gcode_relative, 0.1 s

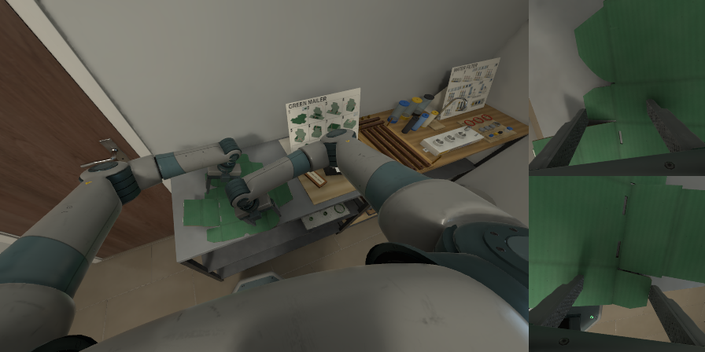R 397 -97 33, -1 -33 -94, -1 -94 33, 104. L 583 79 32, 0 34 -94, 0 -94 -34, 93. Base. Head -14 54. Camera 123 -19 736, 56 -14 -81, -25 -97 0

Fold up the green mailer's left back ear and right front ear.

T1 G91 G1 X0.4 Y-2.2 Z-1.3 A1.6 B0.2 C0.0 S120.1
T2 G91 G1 X-0.1 Y1.7 Z-0.7 A-1.6 B0.1 C0.4 S120.2
